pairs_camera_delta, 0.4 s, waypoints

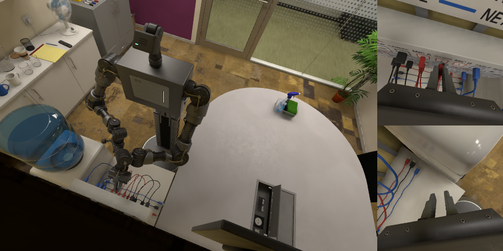R -520 195 1258, -39 68 62, -50 -72 48, 21. L -398 354 995, -29 89 35, -94 -34 9, 11. Base. Camera 2128, 11 -52 -85

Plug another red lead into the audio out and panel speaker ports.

R: position x=+0 y=+1 z=+0 | L: position x=-5 y=+12 z=-8 rotation rx=-0.1 ry=-0.4 rz=+0.2 grip=-11 | base forward=+0 left=+0 turn_left=+0.0
